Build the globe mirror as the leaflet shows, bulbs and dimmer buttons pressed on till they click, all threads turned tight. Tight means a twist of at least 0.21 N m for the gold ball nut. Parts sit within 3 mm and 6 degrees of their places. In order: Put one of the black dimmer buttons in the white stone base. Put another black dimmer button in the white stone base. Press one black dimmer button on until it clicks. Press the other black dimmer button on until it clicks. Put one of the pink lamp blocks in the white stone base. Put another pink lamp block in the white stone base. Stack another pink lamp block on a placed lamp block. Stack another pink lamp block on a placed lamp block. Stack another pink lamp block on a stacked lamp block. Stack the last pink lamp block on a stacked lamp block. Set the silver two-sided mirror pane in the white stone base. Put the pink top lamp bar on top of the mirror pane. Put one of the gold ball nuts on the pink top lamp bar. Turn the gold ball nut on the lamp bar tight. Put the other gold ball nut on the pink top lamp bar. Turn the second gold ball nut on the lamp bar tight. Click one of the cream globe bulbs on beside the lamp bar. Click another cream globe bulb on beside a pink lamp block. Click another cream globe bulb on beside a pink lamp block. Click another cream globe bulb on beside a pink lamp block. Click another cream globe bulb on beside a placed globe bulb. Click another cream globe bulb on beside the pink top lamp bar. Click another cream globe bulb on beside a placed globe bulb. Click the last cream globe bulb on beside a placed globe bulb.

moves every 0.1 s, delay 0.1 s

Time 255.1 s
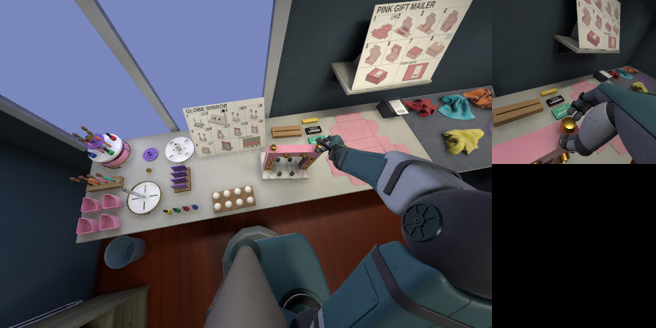C567 R578658338473591530575500566036t514521624i524572625m507572625e554544247 E580567

R498499503489483489500
R497499504487474483500t501500500
R496499504486466478500
R496499502488463475500
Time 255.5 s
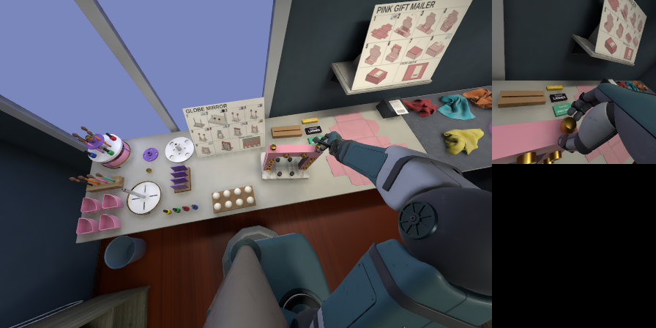C567 R578658338487599509551499586036t515521624i524572625m507572625e553545248 E580567

R495499501492463475500
R494500500496463473500
R495500499499465472500
R496501498501471475500
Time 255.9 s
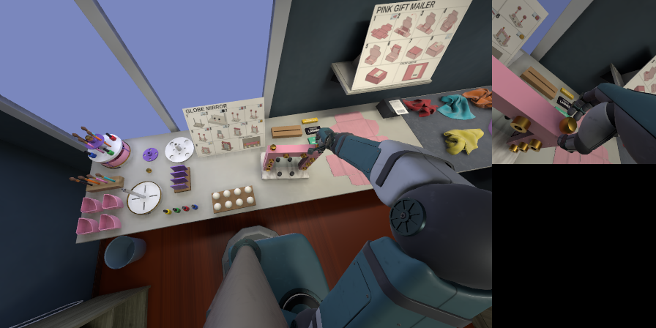C567 R577658338526597502497499600036t515521624i523572625m507572625e550544249 E580567

R496501498503479480500
R498501498502488489500
hold
R500500500500500500500
